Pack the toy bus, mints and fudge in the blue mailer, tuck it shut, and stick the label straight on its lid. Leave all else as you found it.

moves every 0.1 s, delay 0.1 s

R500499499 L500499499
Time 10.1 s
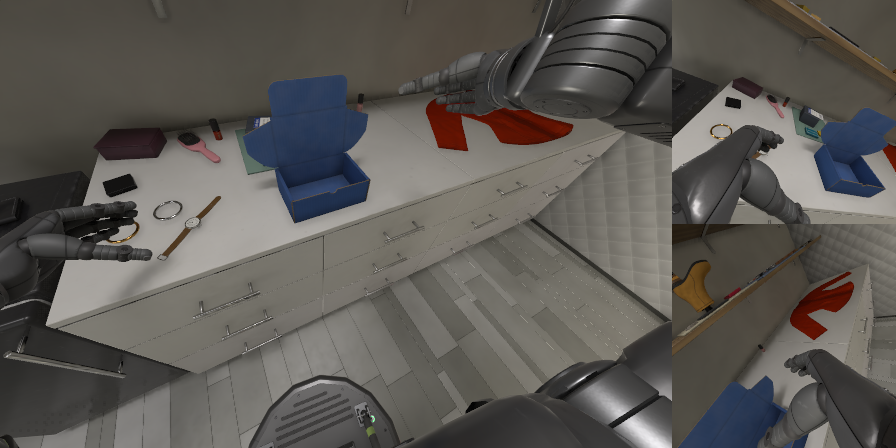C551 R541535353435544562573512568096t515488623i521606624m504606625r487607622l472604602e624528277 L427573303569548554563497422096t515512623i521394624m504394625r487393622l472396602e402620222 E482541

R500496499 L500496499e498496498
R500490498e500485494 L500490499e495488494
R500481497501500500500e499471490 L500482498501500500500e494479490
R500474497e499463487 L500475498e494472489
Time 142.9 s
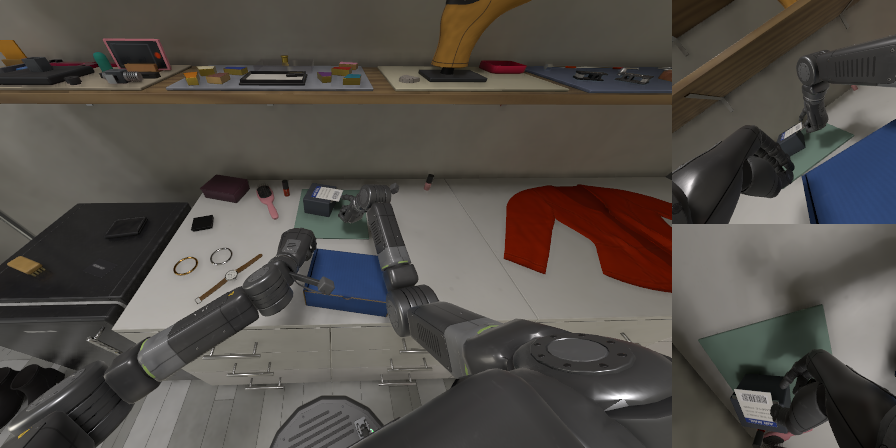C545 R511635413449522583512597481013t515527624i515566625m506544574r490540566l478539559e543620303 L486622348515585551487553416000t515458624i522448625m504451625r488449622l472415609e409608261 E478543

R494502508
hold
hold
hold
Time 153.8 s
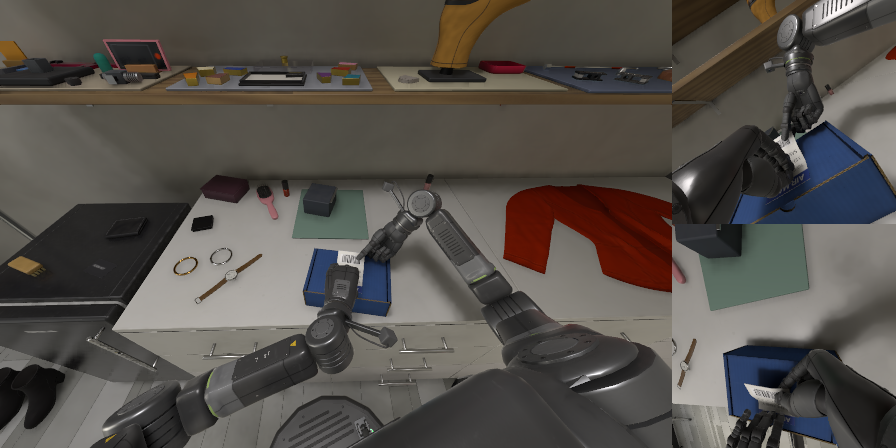C545 R520629346422536449512589544000t516544624i517554626m506545563r490543556l478542551e591614294 L513635329514584552488553416000t515457624i522448626m504450625r488449622l472415609e429621257 E478543

Lt501490496i499508498m501503499
Lt502486494i499511496m501504498
Lt501495498i499506498m500502499l500501500
L499499499t500501500i499502499m500500499
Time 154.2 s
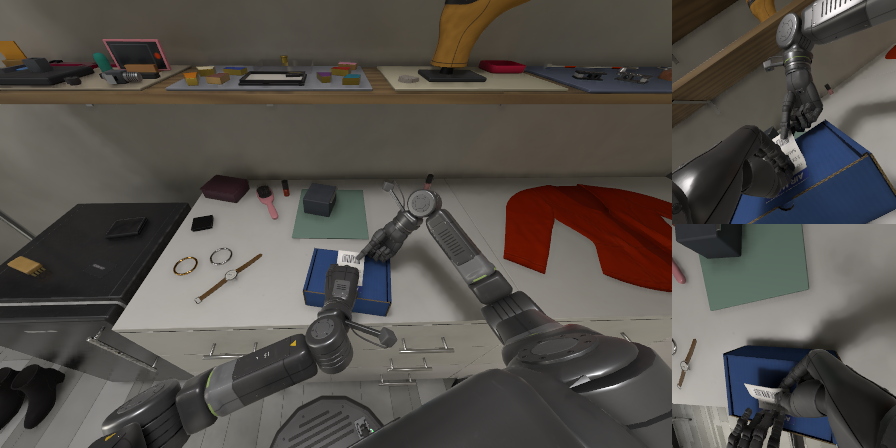C545 R520629346422536449512589544000t516544624i517554626m506545563r490543556l478542551e591614294 L513635329514585551488553416000t515456623i522449626m504451625r488449622l472416609e429621257 E478543

R499500499t503509497i501491497
R499501499t500499500i500499500 Li500502499
Ri500501500 Lm500501500
R499501499t500498500i500501500
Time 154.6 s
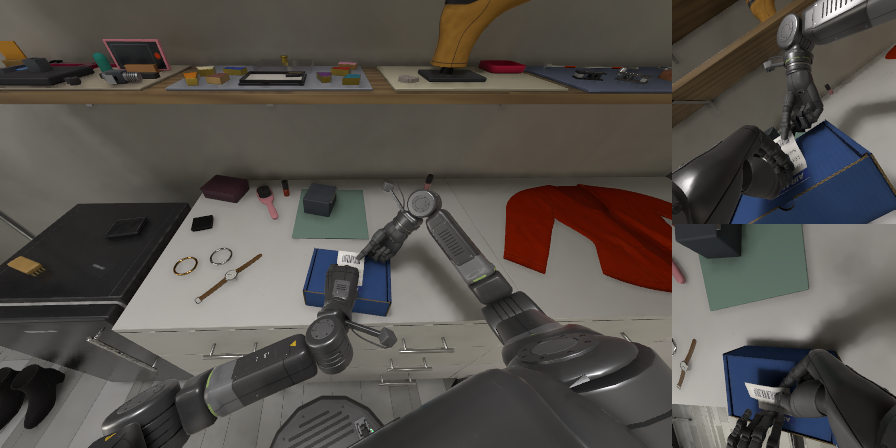C545 R520630346422536449512589544000t515543625i516555626m506545563r490543556l478542551e591614293 L513635329514585552488553416000t515457623i522448626m504450625r488449622l472417609e429621257 E478543

Rt500498500i500502500
Rt500497500i500503500
Rt500490500i499509499m500499504r500500503l501498502
Ri498510499r500499504l500499502
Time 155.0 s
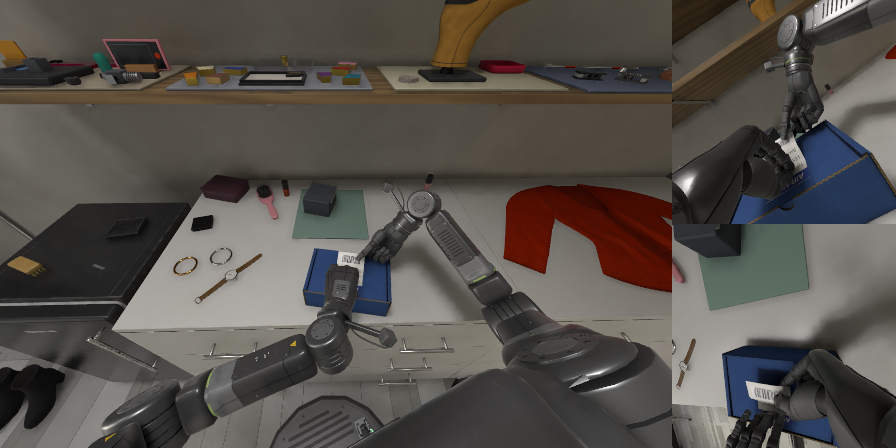C545 R520630346422536449512589544000t515539625i516558626m506545563r490542556l478542551e591614293 L513635329514585551488553416000t515457623i522448626m504450625r488449622l472417609e429621257 E478543

R502499504i498510499m500499508r500498507l501498505
R506499511l500499503
R509498517t500498500i499503499r500500504l501498504
R509498519i500497500m500500502r500500502l501498503
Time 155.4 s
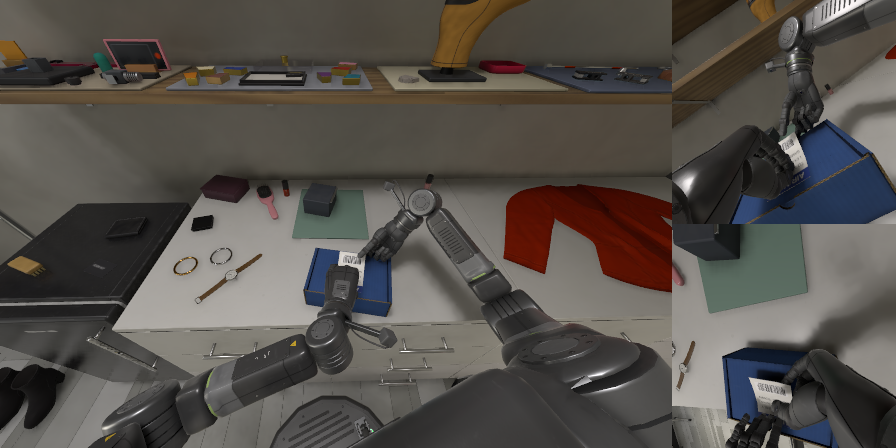C545 R522630349422536449512589544009t515532625i515568625m507543571r490540563l479540555e591613294 L513635329514585552488553416000t515457623i522448626m504450625r488449622l472417609e429621257 E478543

R511496519i501495501m500500502r500500502l501499503 Lt501494497i499506498m500502499l500501500
R515491519i501495501m500500502r500500502l500500502 Lt503480490i498513494m500506497
R518487517i500496500m500500502r500500502 Lt503476487i498515493m500507496l500502500
R518486514e511483509 Lt502485493i499510496m500504498
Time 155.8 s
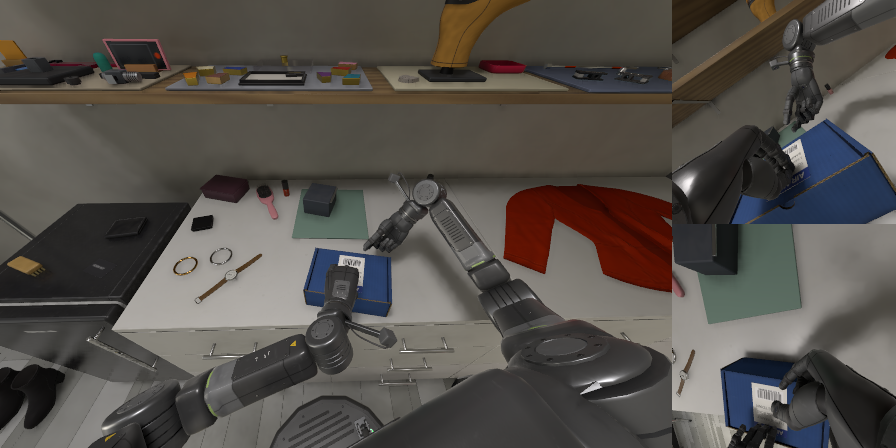C545 R528627357422536449512589544007t515531625i516563626m507543573r490541565l479538559e591609300 L513635329514585551488553416000t514454621i523450625m504451624r488449622l472418609e429621257 E478543

R512489509l500501501e512484507 Lt501496498i498504498m501502499
R506494504e508489503 Lt500507502i497498501m501499500
R501498500 Lt500506502
hold
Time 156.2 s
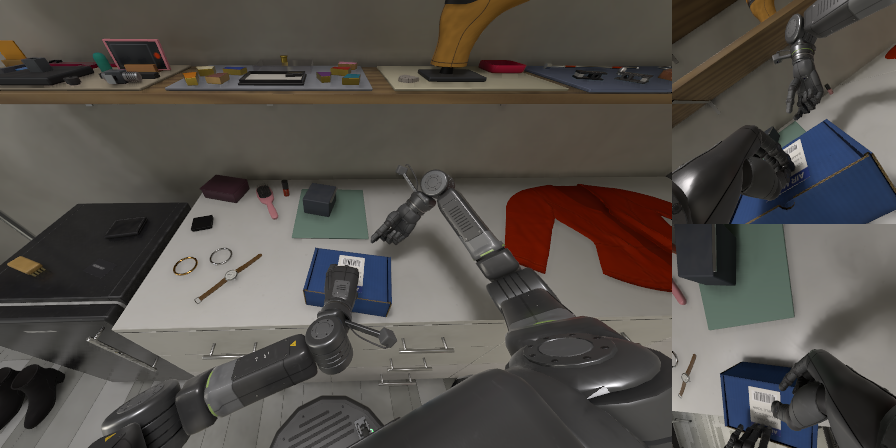C545 R531625360422536449512589544007t515531625i515562625m507543574r490541566l479539560e594605302 L513635329514585552488553416000t514455621i522448626m504451625r488449622l472419609e428621257 E478543

Lt500504501i500501500
Lm500500501
hold
L499495500
L499488500t500503501
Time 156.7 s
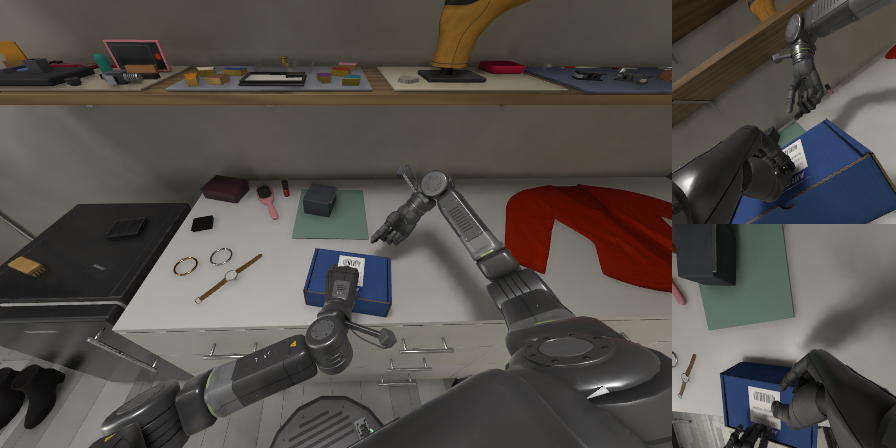C545 R531625360422536449512589544007t515531625i515562625m507543574r490541566l479539560e594605302 L513635329514585551488553416000t514456621i522448626m504451625r488449622l472419609e428621257 E478543

L501485508
L503488523
L503497528
L502506519
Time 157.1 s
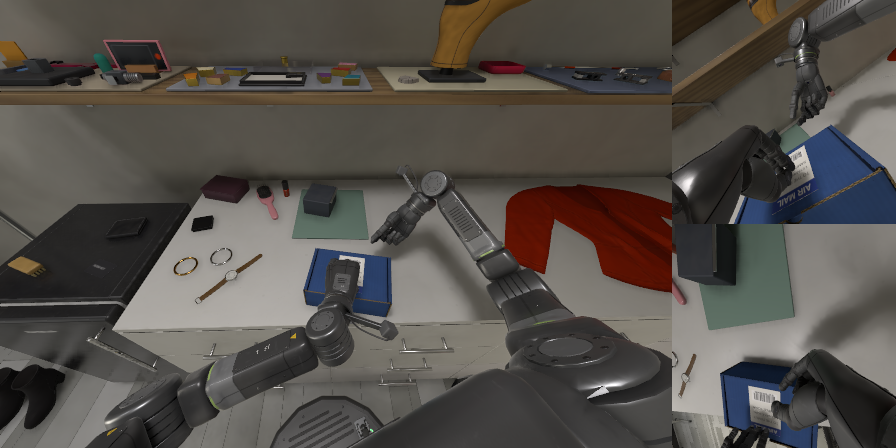C545 R531625360422536449512589544007t515531625i515562625m507543574r490541566l479539560e594605302 L513631333514585551488553416000t514457621i522449626m504451625r488449622l472419609e430619260 E478543

L500511506
L499510500e500501500
L499506499
Lm500500499
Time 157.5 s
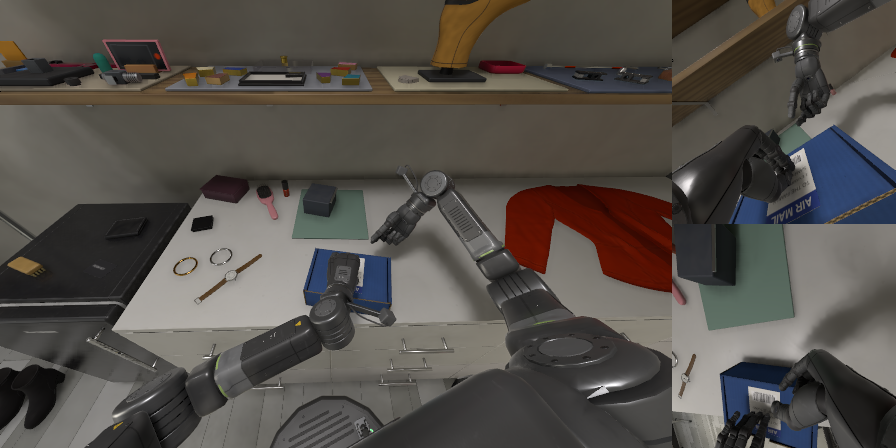C545 R531625360422536449512589544007t515531625i515562625m507543574r490541566l479539560e594605301 L514635338514585551488553416000t514457621i522449626m504451625r488449622l472419609e431619261 E478543

L500495499
L500488499i500501499
L501484508t500501501
L503489524e504482521
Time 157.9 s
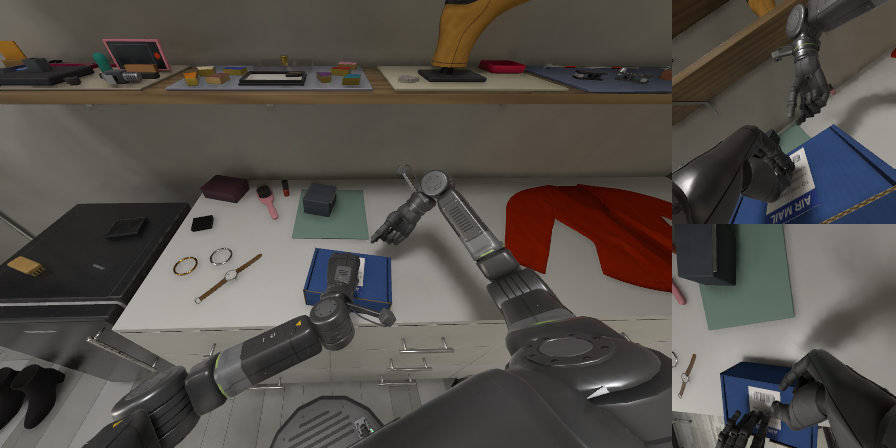C545 R531625360422536449512589544007t515531625i515562625m507543574r490541566l479539560e594605301 L514632338514584552488553416000t514457621i522449626m504450625r488449622l472419609e432618263 E478543

L503498529i499501500e503478525
L501506520i499502500e501483518
L500511506e499492508
L499509500t499500500e498495504
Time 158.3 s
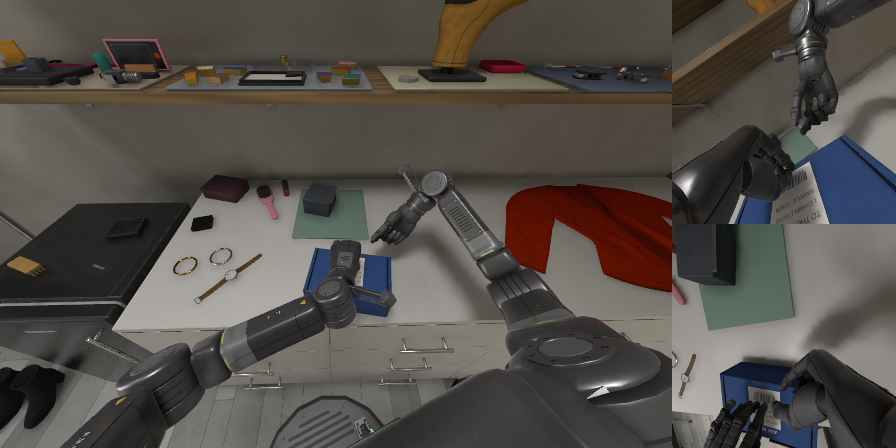C545 R531625360422536449512589544007t515531625i515562625m507543574r490541566l479539560e594605301 L515632346514585551488553416000t514457622i522448626m504450625r488449622l472419609e432612269 E478543

L498506499e499496503
hold
L499496499t501494498i499505498m500502499
L499486499t502481492i498513494m500506497l500501500
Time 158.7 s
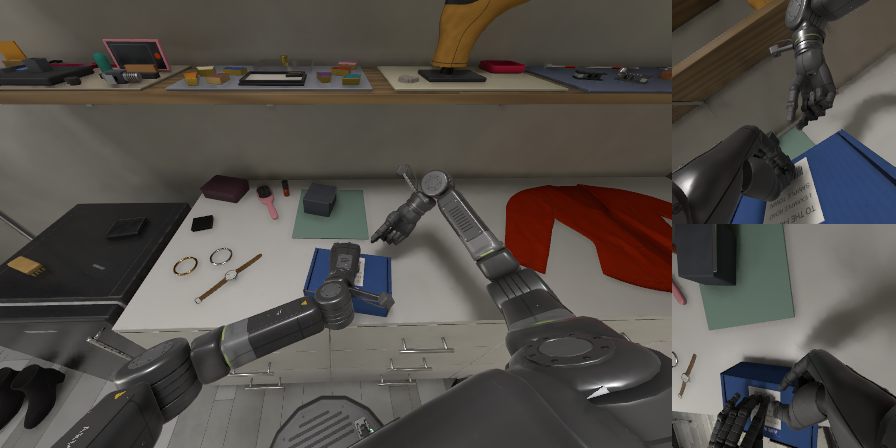C545 R531625360422536449512589544007t515531625i515562625m507543574r490541566l479539560e594605302 L515635347514584552488553416000t514457622i522449626m504450625r488449622l472419609e432610270 E478543

L500472500t503477489i498515493m501508496l500502500
L500461499t502486494i499510496m501505498e496478517
L500465499t501497498i498504498m501503499e494473520
L499479499t499506502i497496502m500501500e496480514
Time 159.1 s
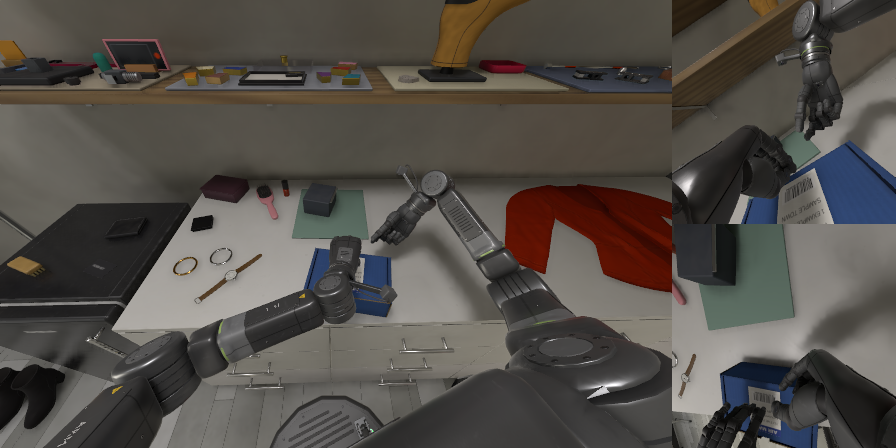C545 R531625360422536449512589544007t515531625i515562625m507543574r490541566l479539560e594605301 L515624347514584552488553416000t514452621i524453624m504450625r488449622l472421609e430603275 E478543

Lt499506501i499498501
hold
hold
R504495496t500494500i500506500 L490495499t499507502i501496501m499495501r499495501l500498500
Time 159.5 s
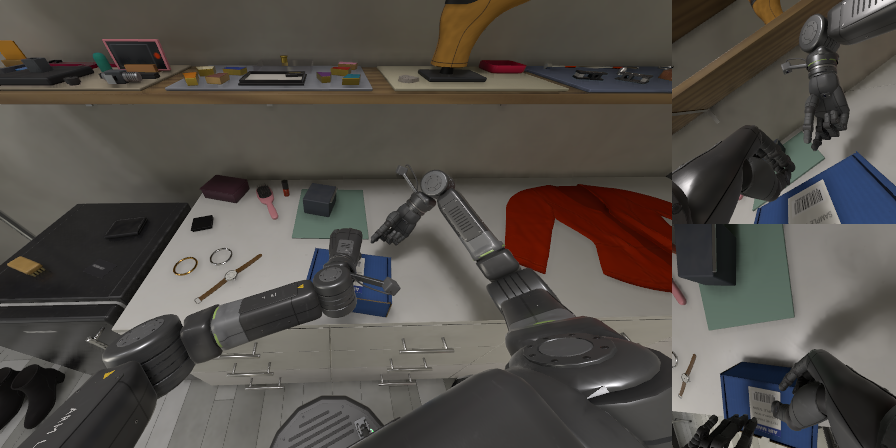C545 R531625360422536449512589544007t515531625i515562625m507543574r490541566l479539560e594605301 L515622347514585551488553416000t513457621i523449626m504450625r488449622l472421609e430602276 E478543

R510490493t500489500i500511500 L479492499t499527505i501476504m499478505r498479505l500488499
R516485490t500484500i500516500 L468488499t498549502i501452500m499457503r499456503l500481496
R518483488t500482500i500518500e521487491 L463487498t501546500i500454499m500451499r500455500l501480494e468491494
R521482487t500481500i500518500e527481490 L460486498t501534496i498470496r502468497l501488495e465489492
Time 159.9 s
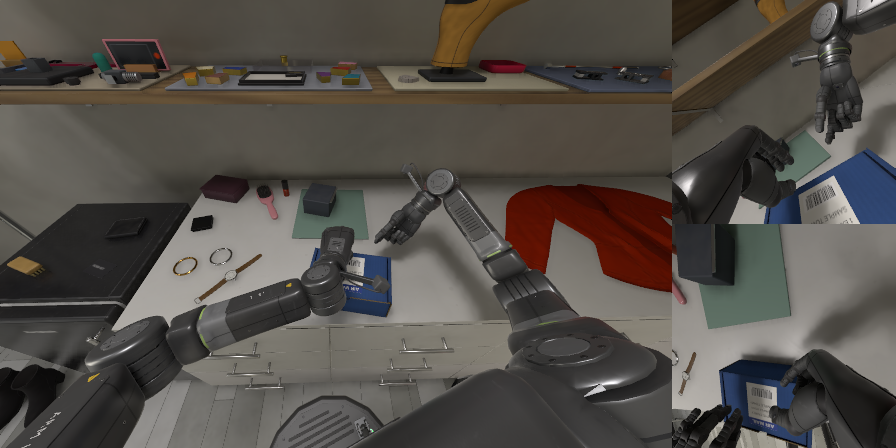C545 R536622357422536449512589544026t515519625i515575625m507543574r490541566l479539560e599603299 L507619347514585551488553416056t512490626i524418629m503421630r486419627l472406607e420600274 E478543

R522482487t500481500i500518500e526481489 L460486498t502515497i498484496m501481496l500493497e465488491
R522482487t500482500i500518500e522484488 L461486499r500492497l499497498e467489489
R522482487t500483498i500516498e522482488 L460485499e467487488
R521482487e524477488 L460486499t501500500
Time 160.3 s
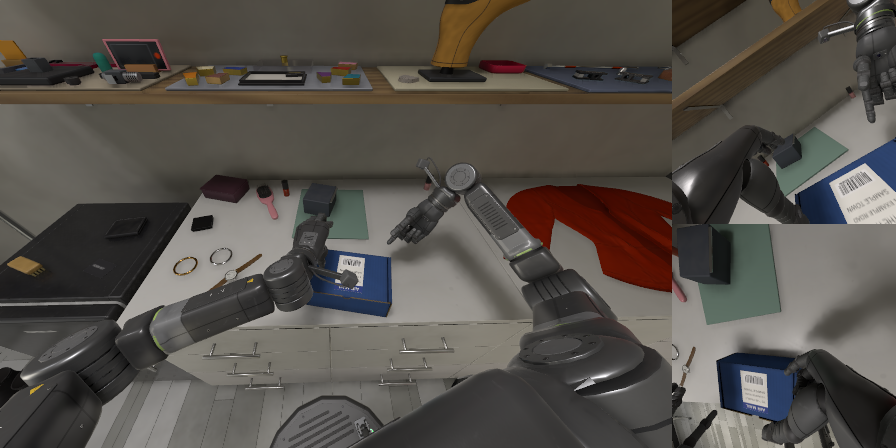C545 R544615352422536449512589544061t515496625i515599625m507543574r490541566l479539560e609595294 L492613347514584552488553416096t514513623i522395624m504394626r488396623l472398603e406595270 E478543

R519483488e521478488 L461487498
R515486490 L467488499t501499500i499500500
R512489493 L475490499
R506494496 L486495499
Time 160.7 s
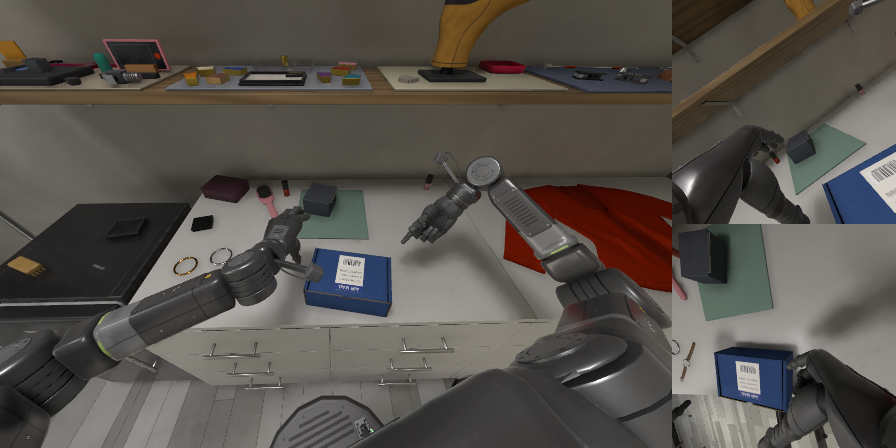C545 R551609349422536449512589544072t515488623i515605624m507543574r490541566l479539560e615589290 L478609347514584552488553416096t515512623i521394624m504393626r487394621l472399604e396591265 E478543

R502496498
hold
hold
hold
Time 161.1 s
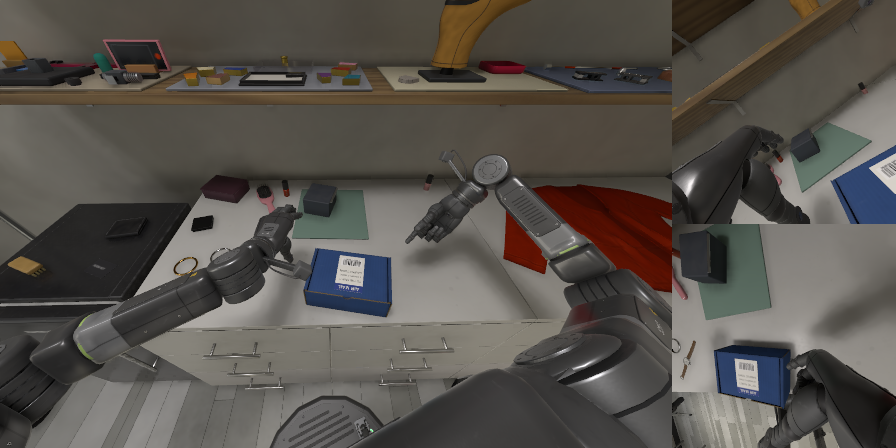C545 R553608348422536449512589544072t515488623i515605624m507543574r490541566l479539560e616588290 L476608347514585551487553416096t515512623i521394624m504393626r487394621l472399604e395590264 E478543

hold
hold
hold
hold
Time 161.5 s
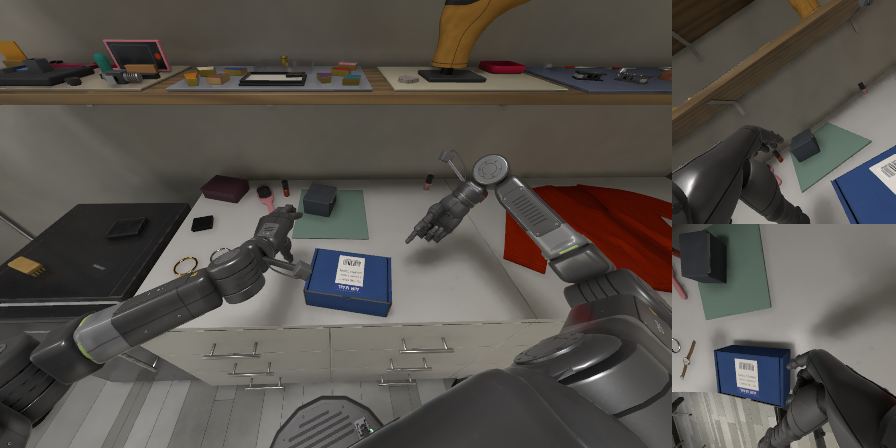C545 R553608348422536449512589544072t515488623i515605624m507543574r490541566l479539560e616588290 L476608347514585551488553416096t515512623i521394624m504393626r487394621l472399604e395590264 E478543

hold
hold
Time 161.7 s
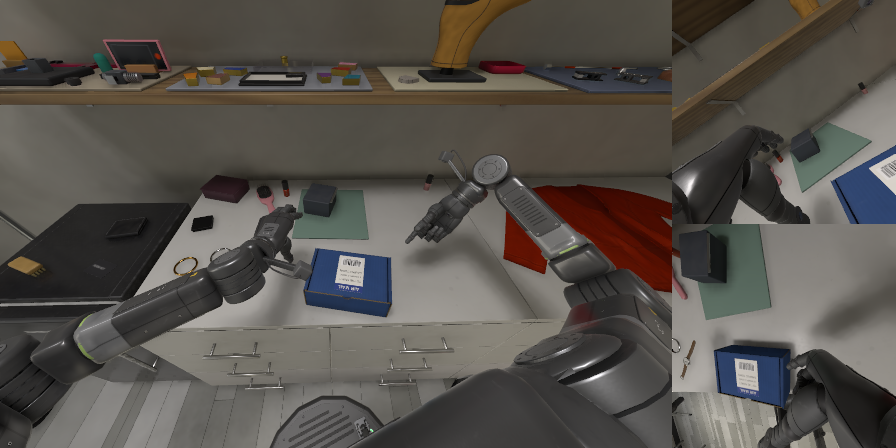C545 R553608348422536449512589544072t515488623i515605624m507543574r490541566l479539560e616588290 L476608347514585551488553416096t515512623i521394624m504393626r487394621l472399604e395590264 E478543

hold
hold
hold
R500499499
hold
Ll500497498
done
